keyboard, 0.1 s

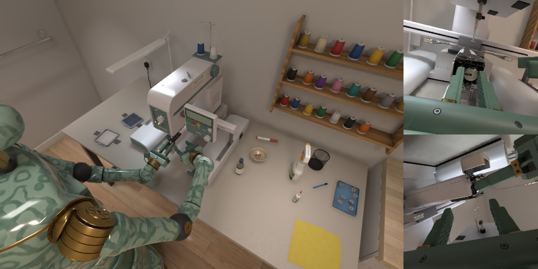R -113 839 682, -57 28 77, -80 0 -60, 59. L -187 877 724, 53 -19 83, 84 0 -54, 22. Base. Camera 1014, -1 74 67, 100 1 0

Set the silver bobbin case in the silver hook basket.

L> d1 x10
